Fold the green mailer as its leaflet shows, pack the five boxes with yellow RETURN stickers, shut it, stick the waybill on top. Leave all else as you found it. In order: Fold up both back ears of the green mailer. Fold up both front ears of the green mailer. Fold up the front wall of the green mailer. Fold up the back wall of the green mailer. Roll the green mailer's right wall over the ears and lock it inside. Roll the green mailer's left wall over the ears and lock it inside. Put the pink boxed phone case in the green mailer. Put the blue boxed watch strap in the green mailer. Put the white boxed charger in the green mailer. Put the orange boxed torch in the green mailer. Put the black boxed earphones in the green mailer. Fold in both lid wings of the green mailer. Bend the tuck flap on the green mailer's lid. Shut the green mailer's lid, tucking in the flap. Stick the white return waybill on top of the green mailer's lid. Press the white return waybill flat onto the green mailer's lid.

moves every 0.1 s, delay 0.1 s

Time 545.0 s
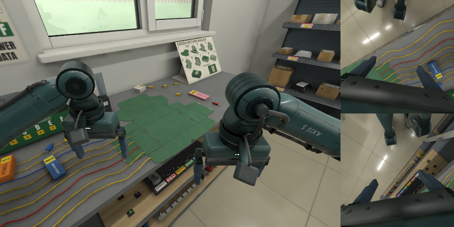C534 R534584300501600499400501499110e601560295 L457585321500600500400500499110e397561288 E500534

hold
B502498503
B508492510
B516483519
B523476527
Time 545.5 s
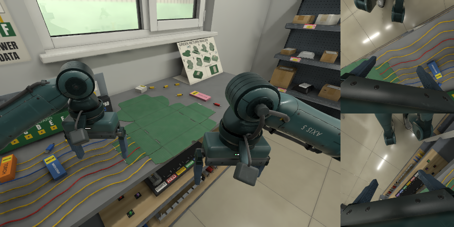C534 R534584300501600500400501499110e601560294 L457584321500600500400500499110e397561289 E500534

B528471533
B530470535
B530470535
B526473531
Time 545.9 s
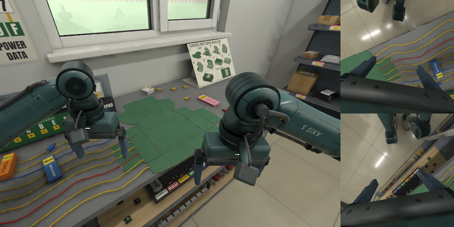C534 R534584300501600499400501499110e601560292 L457585321500600500400500499110e396561288 E500534

B521478526
B514486517
B506493508
B503495505
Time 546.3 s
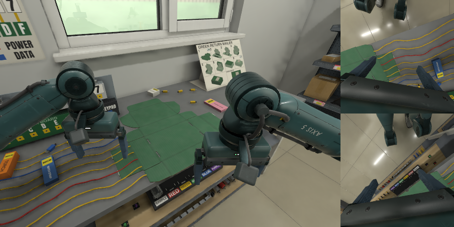C534 R534584300501600499400501499110e601560294 L456585321500600500400500499110e397561288 E500534

B506490510
B512482519
B517475526
B520470531
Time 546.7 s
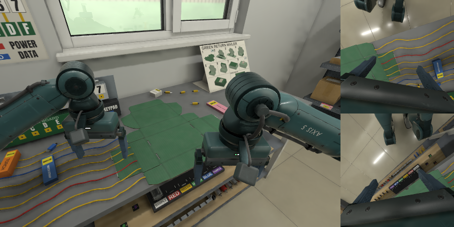C534 R534584300501600499400501499110e601560293 L457585321500600500400500499110e397561288 E500534

B522467533
B522467532
B521470530
B517475526
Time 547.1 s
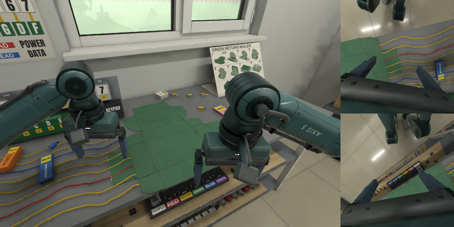C534 R534584300501600499400501499110e600560293 L457584321500600500400500499110e396561288 E500534

B512482519
B507489512
B503495505
B502495505
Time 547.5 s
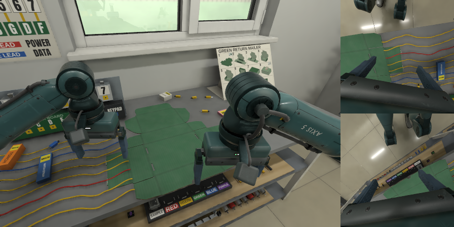C534 R534584300501600499400501499110e601560294 L456585321500600500400500499110e397561288 E500534

B505489511
B508480518
B511473524
B513469528
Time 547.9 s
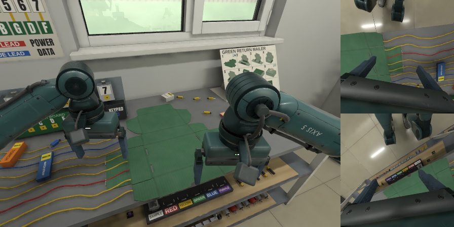C534 R534584300501600499400501499110e601560294 L457585321500600500400500499110e396561289 E500534

B515467530
B515467530
B514467529
B512471526
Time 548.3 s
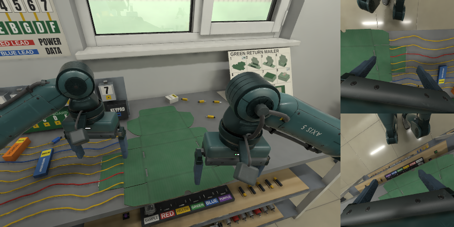C534 R534584300501600499400501499110e600560293 L457585321500600500400500499110e396561289 E500534

B510477521
B508483516
B504490509
B502495505
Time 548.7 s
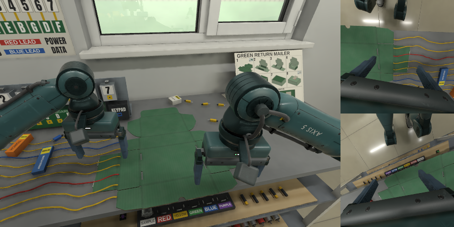C534 R534584300501600499400501499110e601560294 L457585321500600500400500499110e397561288 E500534

B501494505
B503488510
B504480517
B506473522
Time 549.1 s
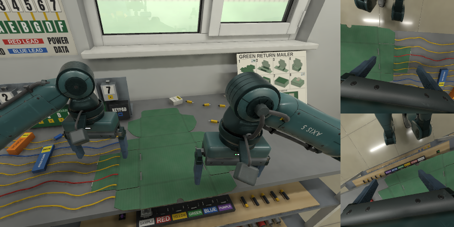C534 R534584300501600499400501499110e601560294 L457585321500600500400500499110e397561289 E500534

B507469526
B508466528
B508466529
B508467528
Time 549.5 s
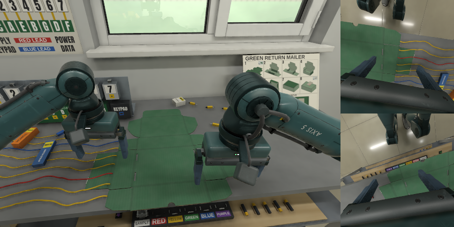C534 R534584300501600499400501499110e600560293 L457585321500600500400500499110e396561289 E500534

B507470525
B506474522
B505481516
B503488510
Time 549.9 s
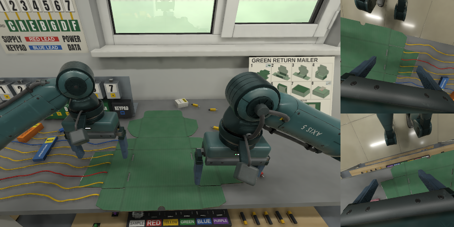C534 R534584300501600499400501499110e601560294 L456584321500600500400500499110e396561289 E500534

B501495504
hold
hold
hold
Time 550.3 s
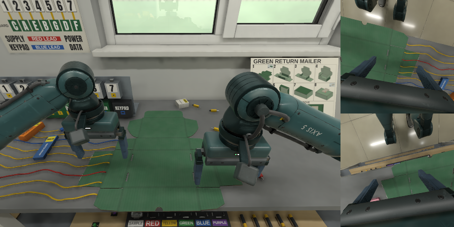C534 R534584300501600499400501499110e601560295 L457585321500600500400500499110e397561288 E500534

hold
E501502
E505515
E511535
E515549
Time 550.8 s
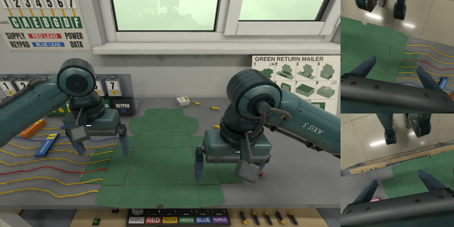C536 R534583300501600499400501500110e602560294 L457584322500600500400500500110e398560289 E500536

E513544
hold
hold
hold
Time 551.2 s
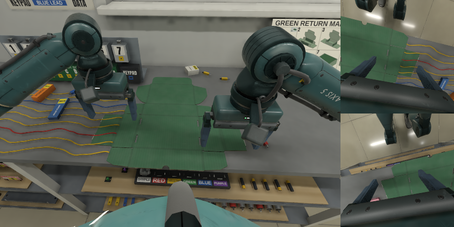C545 R538579300501600499400501505110e605556291 L462580326500600500400500505110e401556296 E503545

hold
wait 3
Le498494500
Le493482499
Le490473498
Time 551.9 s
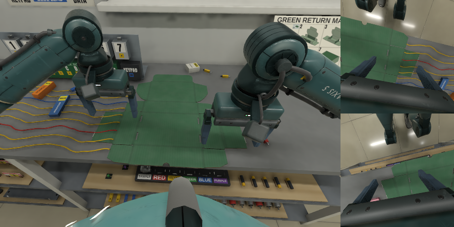C546 R538579300501600499400501505110e606555291 L463580326500600500400500505110e401555297 E503546

Le489469497
Le491471497
Le493470497
Re499500500 L499500500e495471496
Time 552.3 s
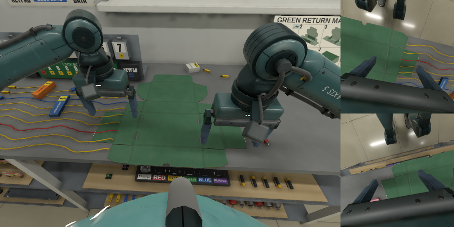C546 R538579300501600499400501505110e605555291 L463579326500600500400500505110e397543296 E503546

Le497470496
L500501499e498472496
Le499474496
Le501478497
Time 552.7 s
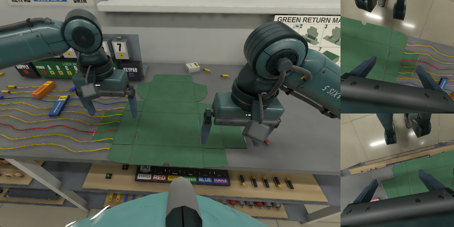C546 R538579300501600499400501505110e605556291 L463580326500600500400500505110e395531294 E503546

L499500500
hold
hold
hold
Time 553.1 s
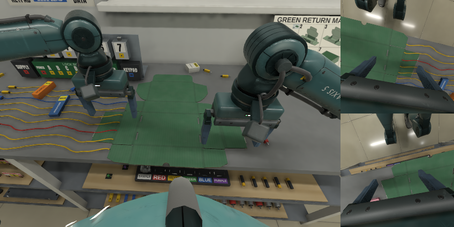C546 R538579300501600499400501505110e605556291 L463580326500600500400500505110e395526293 E503546

Re502493500
Re507480499
Re512470497
Re512467496
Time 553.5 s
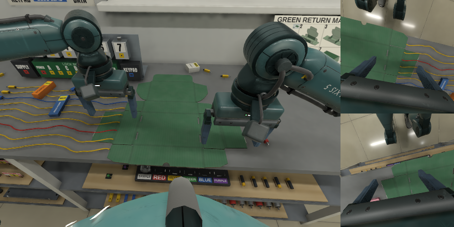C546 R538579300501600499400501506110e607552290 L463580326500600500400500505110e395526293 E503546

R500499500e509467496
Re507467495 Le500500500
Re505467495
R500500501e505468494
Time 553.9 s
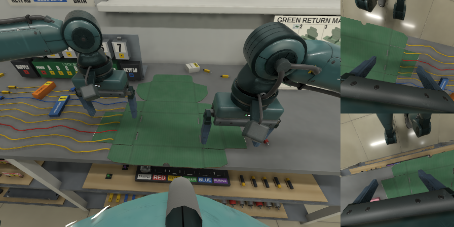C546 R538579300501600499400501506110e611538289 L462580326500600500400500505110e395526293 E503546

Re503470494
Re501476495
hold
R500499500501500500500
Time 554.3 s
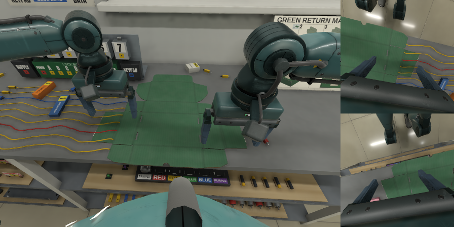C546 R538579300501600499400501506110e612526287 L463580326500600500400500505110e395526293 E503546

hold
R500500500
R500501500500500500460 L500500500499500500460
R502502505500500500460 L500502504499500500460
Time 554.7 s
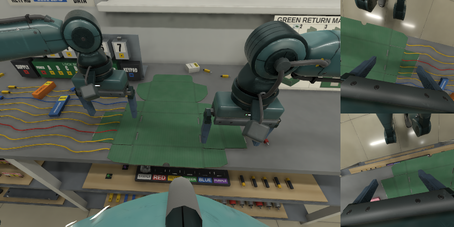C546 R538579300501600500400501506110e612525286 L463580326500600500400500505110e395526293 E503546

R505505512500500500460 L499505510500500500460
R508508521500500500460 L497508516500500500460
R510512527500499500460 L496511519500500500460
R511514533500500500460 L496513522500500500460
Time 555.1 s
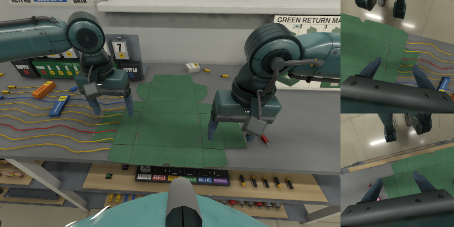C546 R540581304501600499400501506079e613527286 L462582329500600500400500505082e396527294 E503546

R512517538500500500460 L495515525500500500460e506505506
R511518540500500500460 L493517528500500500460e508504507
R511518541501499500460 L492520530501499500460
R510518542501499500460 L491521531501499500460
